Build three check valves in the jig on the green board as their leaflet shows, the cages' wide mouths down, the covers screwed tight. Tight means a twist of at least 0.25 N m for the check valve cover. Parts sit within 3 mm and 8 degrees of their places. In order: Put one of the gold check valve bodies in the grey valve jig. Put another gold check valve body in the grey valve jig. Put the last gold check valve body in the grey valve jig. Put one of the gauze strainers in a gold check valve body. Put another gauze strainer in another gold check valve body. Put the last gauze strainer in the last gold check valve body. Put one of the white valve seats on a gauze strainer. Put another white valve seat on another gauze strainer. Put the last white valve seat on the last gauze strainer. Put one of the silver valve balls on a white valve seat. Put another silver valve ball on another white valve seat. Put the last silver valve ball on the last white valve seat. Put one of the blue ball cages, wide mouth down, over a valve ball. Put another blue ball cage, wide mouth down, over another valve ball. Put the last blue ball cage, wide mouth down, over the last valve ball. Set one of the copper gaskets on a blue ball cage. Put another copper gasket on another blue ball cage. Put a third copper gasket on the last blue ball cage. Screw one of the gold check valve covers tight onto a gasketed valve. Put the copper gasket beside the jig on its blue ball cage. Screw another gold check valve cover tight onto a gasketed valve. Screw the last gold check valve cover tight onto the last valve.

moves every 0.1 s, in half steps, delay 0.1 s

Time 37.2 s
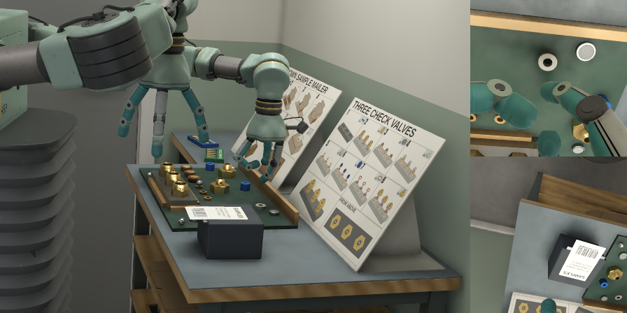C514 R472577575500600500500500600142t500418647i571541647m429541647e458532508 L522619676500600500585500447009t500500647i516491608m483491608e459560708

L506496484500378500500
L506498484500372500500e513528471
L506498486500370500500
L506498484500370500500
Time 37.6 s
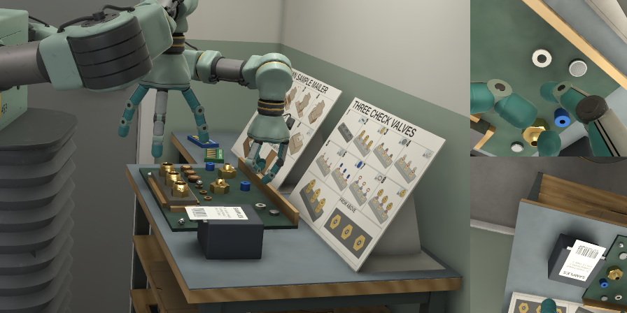C514 R472577575500600500500500600142t500418647i571541647m429541647e458532508 L524619674500600500600500509009t500500647i516491608m483491608e461563705

L506500484500370500500e509516474
L506500484500370500500e511510474
L506500484500368500500e512500476
L506502484500368500500e510502476
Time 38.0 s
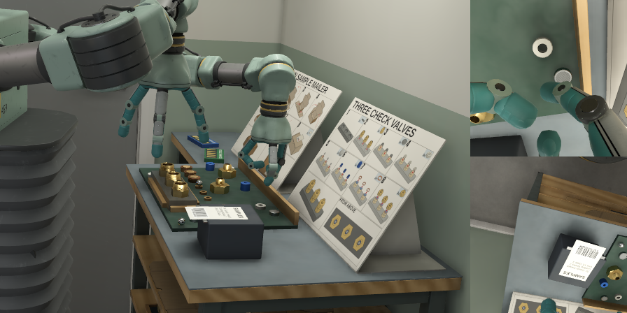C514 R472577575500600500500500600142t500418647i571541647m429541647e458532508 L525620671500600500571500571009t500500647i516491608m483491608e462565703

L506502484500370500500e510502476
L506504484500376500500e511506474
L504506486500384500500e509502479
L503510489500408500500
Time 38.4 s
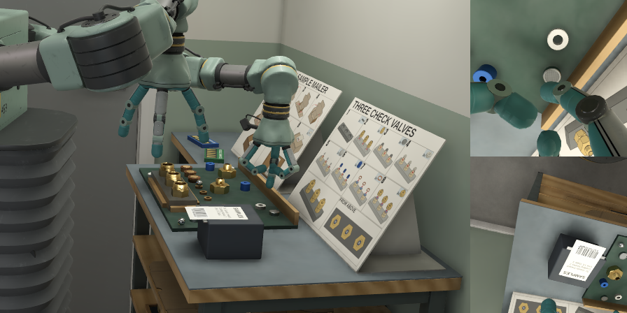C514 R472577575500600500500500600142t500418647i571541647m429541647e458532508 L526620669500600500509500600009t500500647i516491608m483491608e463566700

L502512493500434500500
L499510496500464500500
hold
hold
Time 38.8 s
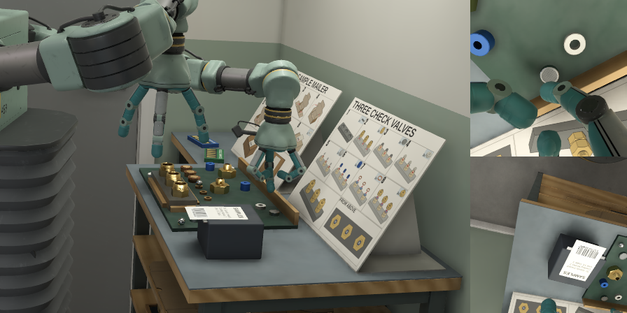C514 R472577575500600500500500600142t500418647i571541647m429541647e458532508 L527623668500600500474500597009t500500647i516491608m483491608e463567699

L498498499
hold
hold
L510504512
L520512526
